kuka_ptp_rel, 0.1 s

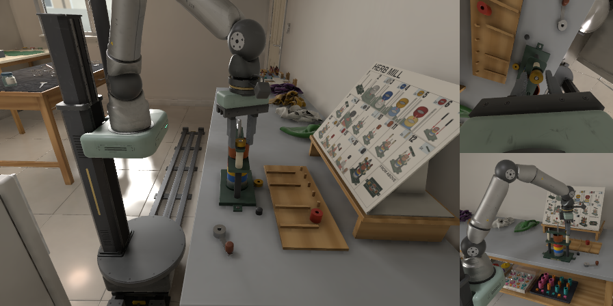R joints 53 26 16 96 -8 59 -150, 436 -342 982, 0 0 -100, -90 -43 0, 38. Torso joints 484. Base. Camera 398 -891 1240, 2 88 -47, 100 -1 3

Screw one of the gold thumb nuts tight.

PTP_REL {A1 -0.01, A2 0.02, A3 -0.01, A4 -0.05, A5 -0.05, A6 0.02, A7 -0.36}
